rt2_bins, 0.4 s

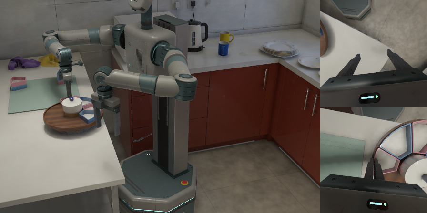R 466 -193 85, 0 0 -100, 34 94 0, 4. L 544 373 180, 0 0 -100, -26 97 0, 104. Base. Camera 1265 1701 1104, -53 -70 -48, -79 61 0

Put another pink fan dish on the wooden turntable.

0 128 128 127 128 128 128 255 128 128 128 128 128 128 47 128 128 128
